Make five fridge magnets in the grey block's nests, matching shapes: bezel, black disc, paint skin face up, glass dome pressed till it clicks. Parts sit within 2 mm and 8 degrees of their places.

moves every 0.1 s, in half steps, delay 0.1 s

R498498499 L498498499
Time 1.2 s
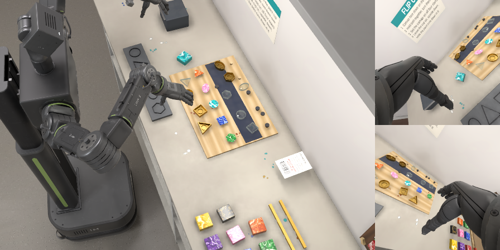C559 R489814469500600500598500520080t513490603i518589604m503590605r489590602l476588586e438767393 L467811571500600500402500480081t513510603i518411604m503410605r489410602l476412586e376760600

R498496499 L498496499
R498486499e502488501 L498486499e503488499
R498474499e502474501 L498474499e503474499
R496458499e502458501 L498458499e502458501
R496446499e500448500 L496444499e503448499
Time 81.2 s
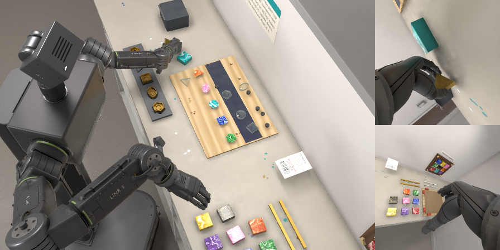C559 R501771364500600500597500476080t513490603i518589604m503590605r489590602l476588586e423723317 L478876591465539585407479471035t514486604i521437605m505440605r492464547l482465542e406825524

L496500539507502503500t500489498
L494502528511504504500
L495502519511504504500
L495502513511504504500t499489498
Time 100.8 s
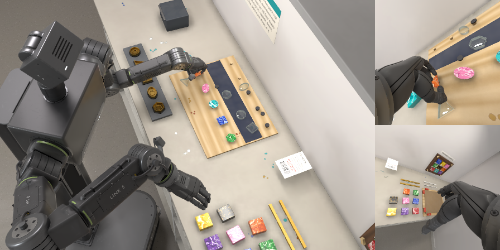C559 R501771363500600500597500476080t513490603i518589604m503590605r489590602l476588586e423723317 L512871539500600500425499434018t513483590i514440591m505464562r492466555l482467550e423838505

L593516465501484498500i500499500
L561526476
L533532487
L512526496
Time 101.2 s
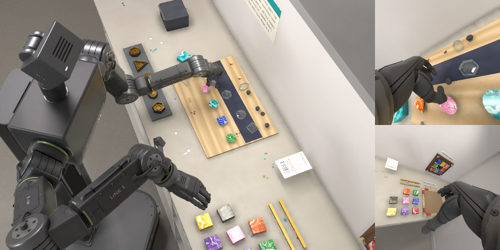C559 R501771363500600500597500476080t513490603i518589604m503590605r489590602l476588586e422723317 L529873533500600500432500427019t513483590i514440591m505464562r492466555l482467550e439839499

hold
L500504500
Lt501498500i500502500
Lt500499500
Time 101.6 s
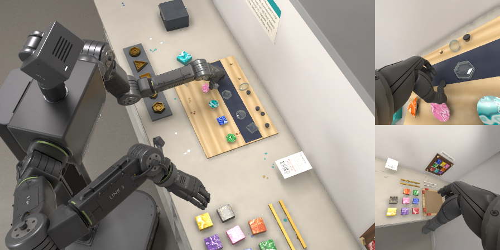C559 R501771364500600500597500476080t513490603i518589604m503590605r489590602l476588586e422723317 L530877533500600500432500427018t514482590i514440591m505464562r492466555l482467550e441839498

Lt500496500i500504499m500500498r500500499l500500499
Lt500500501i500500501m500499500r499500500l500501500
Lt500498500i500502500m500499500
Li500499500m500500501r500500501
Lt500499500
Li500499500
hold
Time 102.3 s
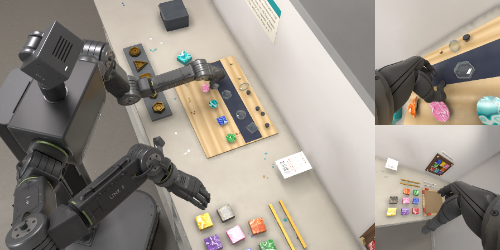C559 R501771363500600500597500476080t513490603i518589604m503590605r489590602l476588586e422723317 L530877533500600500432500427014t514479590i514442591m505463562r492466556l482467550e441839498

Ll500499500
hold
L498504499
L498512499
L498520499501500503500
L498522499
L498518499t501495500i500505500
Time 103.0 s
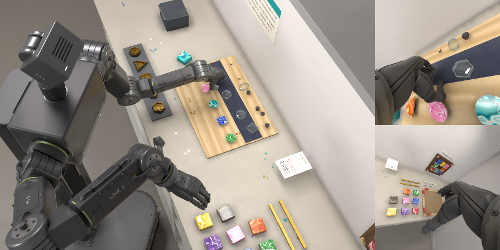C559 R501771363500600500597500476080t513490603i518589604m503590605r489590602l476588586e422723317 L530879533500600500432500427014t514479590i514442591m505463562r492466556l482467550e441839498

L498512499
L498506499i501505500
Li500505500
Lt500499500i500505500
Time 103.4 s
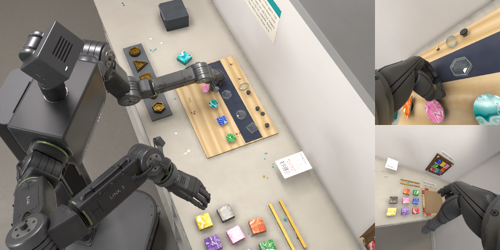C559 R501771363500600500597500476080t513490603i518589604m503590605r489590602l476588586e422723317 L530881533499600500432500427006t515474590i515447591m505463562r492466556l482467550e441839497

Lt500499500i501505500
Lt500501499i500501499
Lt500498498i500502498m500500498r500500498l500500498
Lm500500497
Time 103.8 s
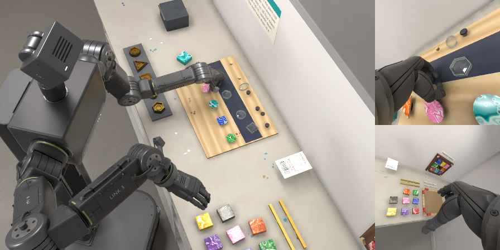C559 R501771363500600500597500476080t513490603i518589604m503590605r489590602l476588586e422723317 L530881533499600500432500427006t514475590i515449592m505463562r492466556l482467550e441839497

Lt501496499i501503499r500500497
Lm500500497l501500498
Lr500500498
Li500504499m500500498r500500498l500500498
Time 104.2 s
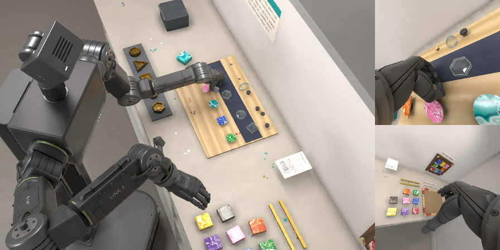C559 R501771363500600500597500476080t513490603i518589604m503590605r489590602l476588586e422723317 L530881533499600500432500427006t515475590i516449592m505463558r492466552l482467547e441839497

hold
L498496499
L498494499
L497488501m500500499r500499499l500499499
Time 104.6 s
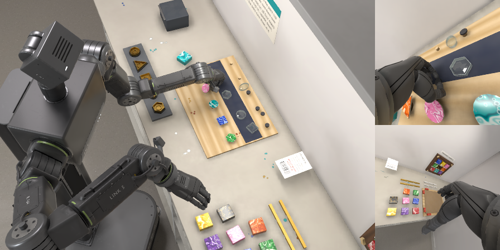C559 R501771363500600500597500476080t513490603i518589604m503590605r489590602l476588586e422723317 L530881533499600500432500427006t515475591i515449592m505463557r492466551l482467546e441839497

L497474501
L490456503
L469444509501504498500
L439442519500508500500
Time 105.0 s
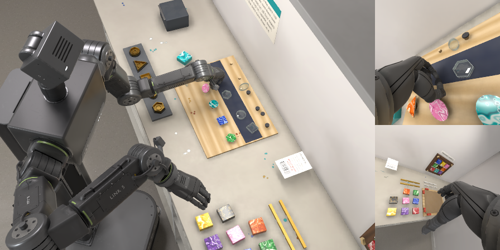C559 R501771363500600500597500476080t513490603i518589604m503590605r489590602l476588586e422723317 L530877533499600500432500427006t515475591i515449592m505463556r492466550l482466545e441839498

L407458531500512500500
L384476539500514500500
L370490542500516500500
L365496545500516500500
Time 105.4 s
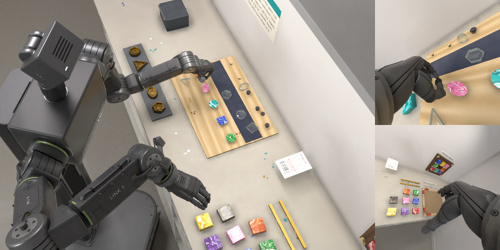C559 R501771364500600500597500476080t513490603i518589604m503590605r489590602l476588586e422723317 L513870538500600500427500432006t515475591i515449592m505463556r492466550l482466545e424839502

L365498545500516500500
L365498545500516500500e367460528
L365498545500516500500e359440544
L365498545500516500500e361426543
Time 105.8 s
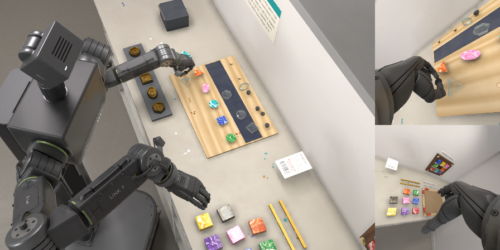C559 R501771363500600500597500476080t513490603i518589604m503590605r489590602l476588586e423723317 L492870545500600501421501439006t515475591i515449592m505463556r492466550l482466545e403834506

L365498545499516502500
L366500543499518502500
L365500545499518502500
L368498544500516500500e402418499
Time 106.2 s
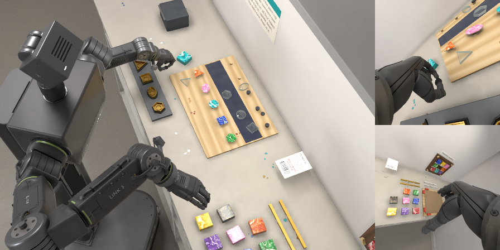C559 R501771364500600500597500476080t513490603i518589604m503590605r489590602l476588586e423723317 L473870552500600500416500446006t515475591i515449592m505463556r492466550l482466545e387825510

L373498541500514500500e414422495
L385500537500512500500e429426496
L411502530500510500500e448438501
L436506521500508500500e467456502
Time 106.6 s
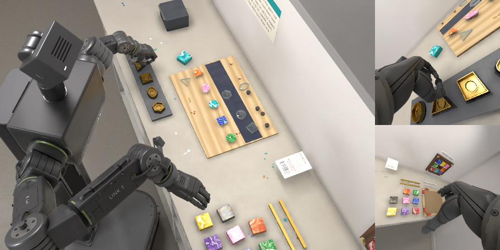C559 R501771363500600500597500476080t513490603i518589604m503590605r489590602l476588586e423723317 L454870558500600500412500453006t515475591i515449592m505463556r492466550l482466545e372812510

L465506514
L483504506
hold
hold
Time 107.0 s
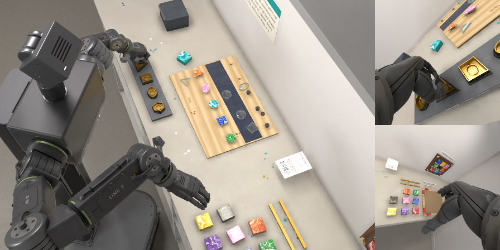C559 R501771364500600500597500476080t513490603i518589604m503590605r489590602l476588586e423723317 L448871560500600500411500455006t515475591i515449592m505463556r492466550l482466545e368806511

hold
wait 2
L492508503
L484518507498500499500
L484526507
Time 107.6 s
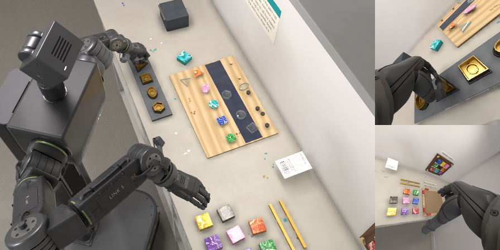C559 R501771364500600500597500476080t513490603i518589604m503590605r489590602l476588586e423723317 L447872560500600500411500455006t515475591i515449592m505463556r492466550l482466545e368806511

L490528505t499498499
L496522500t500499500i500501500
Lt500501500i500499500
Li500498500
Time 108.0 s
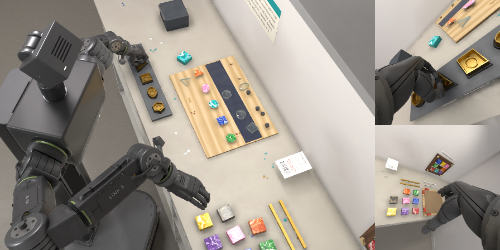C559 R501771364500600500597500476080t513490603i518589604m503590605r489590602l476588586e423723317 L446876561500600500411500455006t515475591i515449592m505463556r492466550l482466545e369807511

Lt500502500i500497500
Li500495500m500500503r500500502l500500501
Lm500500505r500501504
Li500498499m500500505l500500501
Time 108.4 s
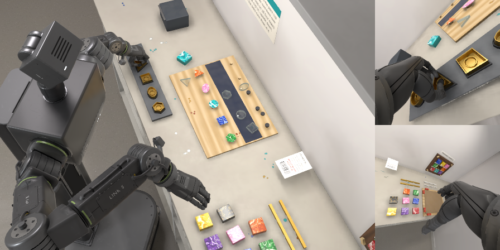C559 R501771364500600500597500476080t513490603i518589604m503590605r489590602l476588586e423723317 L446876561500600500411500455010t515477591i515445592m505464559r492466552l482466546e369807511

Lr500500503l500500501
Lm500500502l500500501
Ll501501503
Lr500500501
Ll501501503
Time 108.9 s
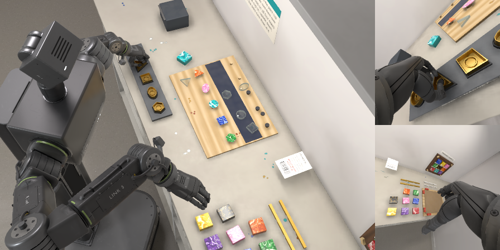C559 R501771364500600500597500476080t513490603i518589604m503590605r489590602l476588586e423723317 L446876561500600500411500455011t515477591i515444591m505464562r492466555l482467549e369807511

L503490499l500500501
L510472495
L534464483t499502500i499497500
L569470466
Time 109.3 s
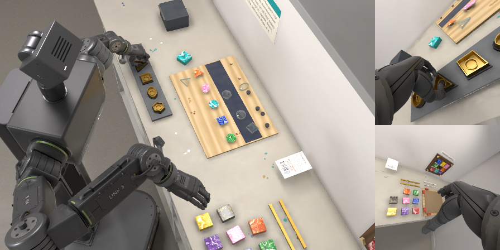C559 R501771364500600500597500476080t513490603i518589604m503590605r489590602l476588586e423723317 L447874561500600500411500455011t515477591i515444591m505464562r492466555l482467550e368806511

L601482453500502500500
L622492444t500501500
L630496441
L630496441501502498500
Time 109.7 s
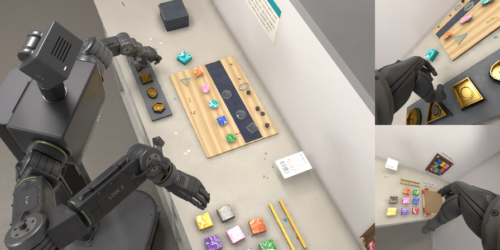C559 R501771363500600500597500476080t513490603i518589604m503590605r489590602l476588586e423723317 L462871553500600499410499456014t514479591i514441591m505464562r492466555l482467550e374813511

L630496441
L631496439
L631498439500502500500
L631498439
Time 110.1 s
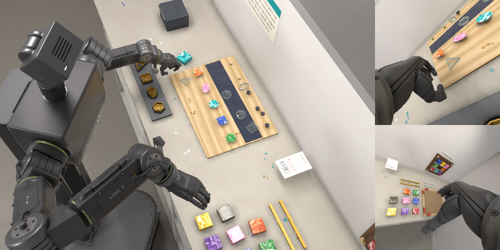C559 R501771364500600500597500476080t513490603i518589604m503590605r489590602l476588586e423723317 L483871544500600500410500456014t514479591i514441591m505464562r492466555l482467550e388825512

L630498441500502500500
L628496440
L629496438501502498500
L629496438
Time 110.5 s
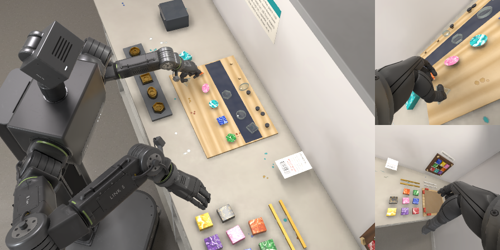C559 R501771364500600500597500476080t513490603i518589604m503590605r489590602l476588586e423723317 L504871534499600500410499457014t514479591i514441591m505464562r492466555l482467550e407833512

L629496438501502498500
L629496438
L628496440500502500500
L629496438
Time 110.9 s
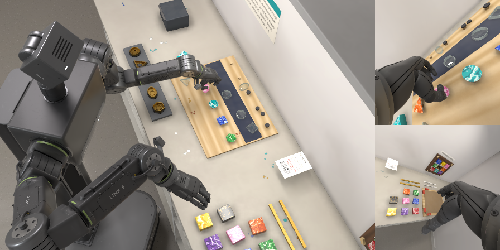C559 R501771363500600500597500476080t513490603i518589604m503590605r489590602l476588586e423723317 L525871524500600500409500458014t514479591i514441591m505464562r492466555l482467550e427837509

L628496440501504498500
L629496438
L629496438
L629496438
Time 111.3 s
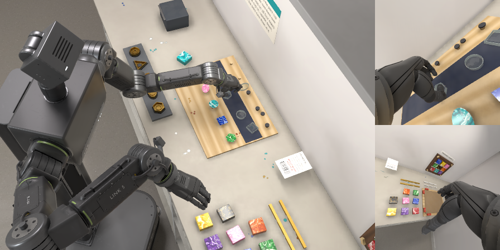C559 R501771364500600500597500476080t513490603i518589604m503590605r489590602l476588586e422723317 L546871515499600500409500459014t514479591i514441591m505464562r492466555l482467550e447836503

L624500440
L616506444501502498500
L592514456
L558526471
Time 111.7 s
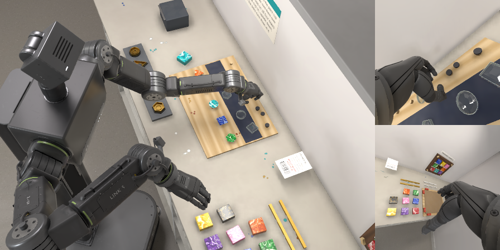C559 R501771363500600500597500476080t513490603i518589604m503590605r489590602l476588586e422723317 L566872505499600500408500460014t514479591i514441591m505464562r492466555l482467550e467829495

L528528483
hold
hold
L498504499
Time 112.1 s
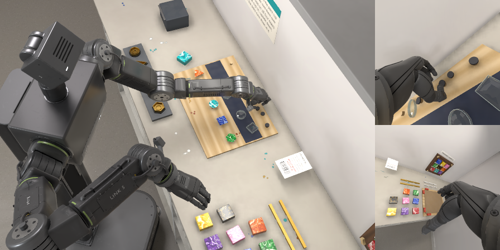C559 R501771363500600500597500476080t513490603i518589604m503590605r489590602l476588586e422723317 L572876503500600501408500460014t514479591i514441591m505464562r492466555l482467550e475824492

hold
hold
hold
hold
hold
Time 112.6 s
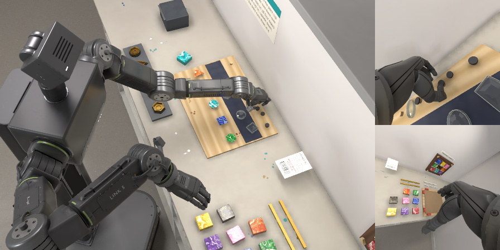C559 R501771363500600500597500476080t513490603i518589604m503590605r489590602l476588586e422723317 L572876502500600500408500460014t514479591i514441591m505464562r492466555l482467550e475824491

hold
L496496500
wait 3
L497504501
L497510501497502501500
L497514501
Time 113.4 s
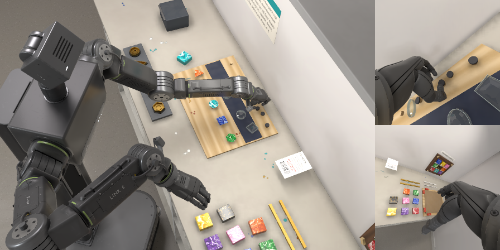C559 R501771363500600500597500476080t513490603i518589604m503590605r489590602l476588586e422723317 L571876503500600500408500460014t514479591i514441591m505464562r492466555l482467550e475824492

L497512501t500497500i500503500
L497510501500500500500t501495500i501505500
hold
Lt500497500i500505500
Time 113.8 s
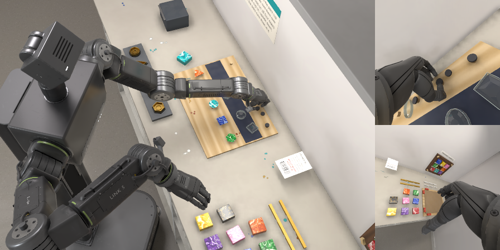C559 R501771363500600500597500476080t513490603i518589604m503590605r489590602l476588586e422723317 L571878503500600499408499461011t514477591i514444591m505464562r492466555l482467550e475823492

Li500505500
Lt500499500i501505500
Lt500498500i501505500
Lt500500499i500502499
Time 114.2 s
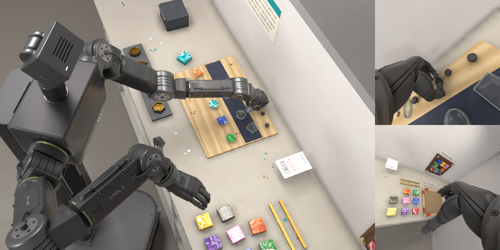C559 R501771363500600500597500476080t513490603i518589604m503590605r489590602l476588586e422723317 L571879503500600500408500461006t514475591i515449592m505464562r492466555l482467550e475823492

Lt500498498i500502498m500500498r500500498l500500498
Lm500500497
Lt501495498i501504499r500500497l500500498
Lm500500497l500500498
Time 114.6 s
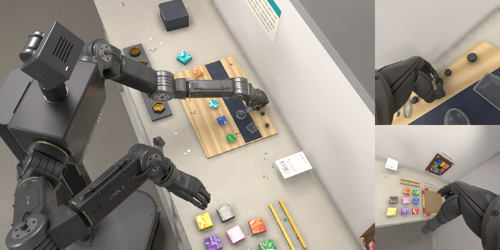C559 R501771363500600500597500476080t513490603i518589604m503590605r489590602l476588586e422723317 L571879503500600500408499461006t514475590i515449591m505464561r492466554l482467548e475823492

Lr500500498
Lm500500497r500500498l500499498
L498498499
L498496499
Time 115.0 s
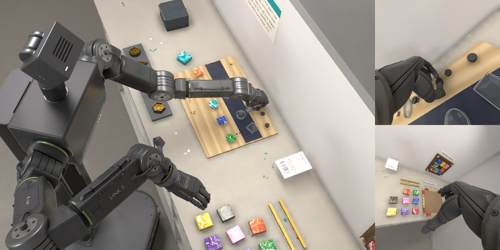C559 R501771363500600500597500476080t513490603i518589604m503590605r489590602l476588586e422723317 L571879503500600500408500461006t515475590i515450592m505463557r492466551l482466546e475823492

L498494499i500504498m500499499r499499499
L494480500
L489462502
L466450506500502500500
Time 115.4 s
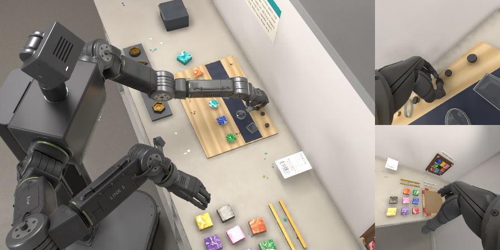C559 R501771363500600500597500476080t513490603i518589604m503590605r489590602l476588586e422723317 L571876503500600500408499461006t515475591i515450592m505463555r491465550l482466545e474824492

L430454514500506500500
L394468519500510500500
L368482525500514500500
L357492527500514500500
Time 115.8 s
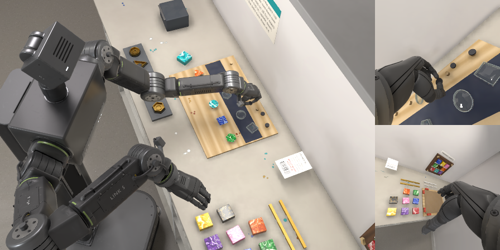C559 R501771363500600500597500476080t513490603i518589604m503590605r489590602l476588586e422723317 L558871505500600500407500464006t515475591i515450592m505463555r491465550l482466545e461832497

L351496526500516500500
L350498528500516500500
L350500528499516502500
L350500528499514502500
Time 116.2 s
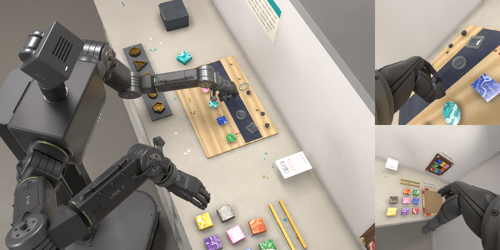C559 R501771363500600500597500476080t513490603i518589604m503590605r489590602l476588586e422723317 L538870509501600500404501471006t515475591i515450592m505463555r491465550l482466545e443837503

L350500528499514502500
L348500527499514502500
L348500527499514502500
L348500527500514500500t500496499i501505497
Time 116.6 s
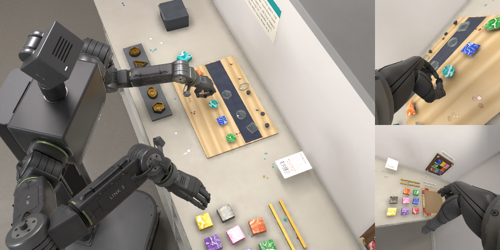C559 R501771364500600500597500476080t513490603i518589604m503590605r489590602l476588586e423723317 L514870513500600500402500479006t515475591i515450592m505463555r491465550l482466545e420836509

L350500528500514500500
L350500528500514500500
L350498528499514502500
L354498528499514502500
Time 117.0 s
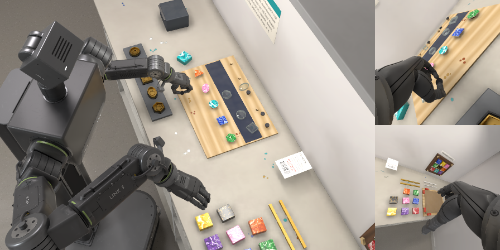C559 R501771363500600500597500476080t513490603i518589604m503590605r489590602l476588586e423723317 L488870518501600500401501488006t515475591i515450592m505463555r491465550l482466545e390825513

L364498525499514502500
L386502523500512500500
L414506518
L444508513500504500500
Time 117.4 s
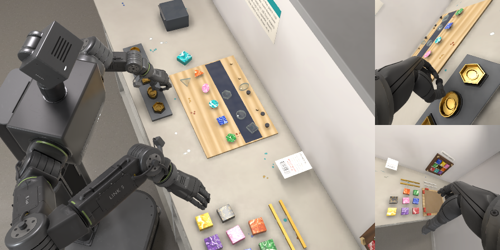C559 R501771363500600500597500476080t513490603i518589604m503590605r489590602l476588586e423723317 L470870522500600500400500494006t515475591i515450592m505463555r491465550l482466545e376813514

L469506508
hold
L496500500
hold
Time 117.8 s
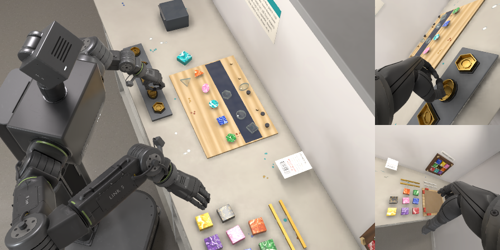C559 R501771363500600500597500476080t513490603i518589604m503590605r489590602l476588586e423723317 L465871523500600500400500495006t515475591i515450592m505463555r491465550l482466545e371807514

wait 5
L500502500
hold
hold
L500500500
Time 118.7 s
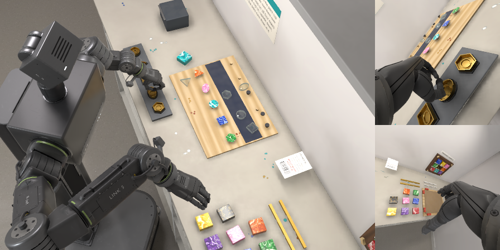C559 R501771363500600500597500476080t513490603i518589604m503590605r489590602l476588586e423723317 L465871523500600500400500495006t515475591i515450592m505463555r491465550l482466545e371807514

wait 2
L489502502500502500500i501503499
L480504503
L477512504
L481518504
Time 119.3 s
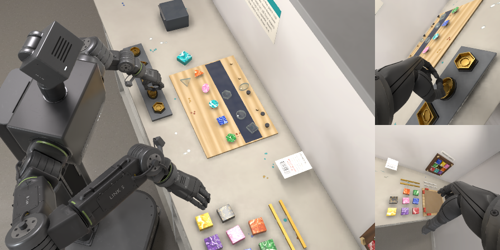C559 R501771363500600500597500476080t513490603i518589604m503590605r489590602l476588586e423723317 L463872523500600500400500496006t515475591i516450592m505463555r491465550l482466545e370806514

L489520502
L493520502t501497498
L498514499t500499500i500501500
L498510499t500501500i500499500
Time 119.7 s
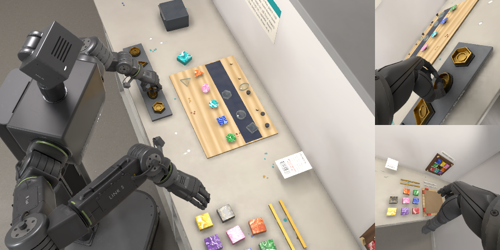C559 R501771363500600500597500476080t513490603i518589604m503590605r489590602l476588586e423723317 L461875523500600500400500496006t515475591i516450592m505463555r491465550l482466545e369806513

Lt500502500i500498500
Li500497500
Lt500502500i499495500m500501503r500500502l500500501
Lt500501500m500500505
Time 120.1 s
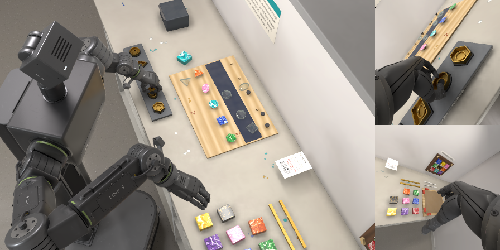C559 R501771363500600500597500476080t513490603i518589604m503590605r489590602l476588586e423723317 L461876523500600500400500496009t515477591i515447592m505463556r491465550l482466545e370806513

Lm500500505l500500501
Lt500499500m500500504r500500502l501501503
Ll501502503
Lr500500502
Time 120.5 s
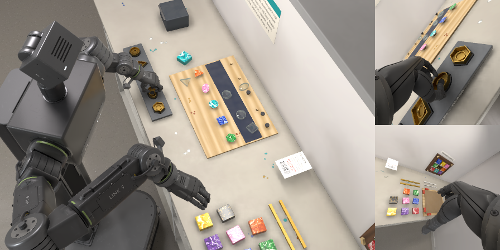C559 R501771363500600500597500476080t513490603i518589604m503590605r489590602l476588586e423723317 L461876523500600500400500496011t515477591i515444592m505463562r491466553l482466548e370806513

Li500501499r500500502l500500501
Ll500500501
L503490499
L510472497r500501501
L535464488t499503499i499497500
L571470476500498500500
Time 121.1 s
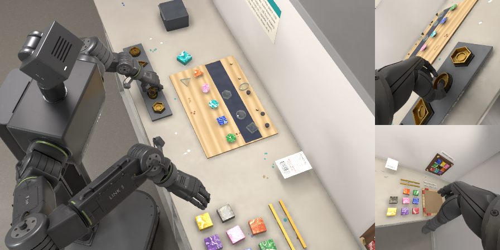C559 R501771363500600500597500476080t513490603i518589604m503590605r489590602l476588586e423723317 L462874523500600500400500496010t515476591i515445591m505463562r491466555l482467550e370806514

L603484465500496500500
L623492457500494500500t500501500i500499500
L631496454
L634496453500494500500
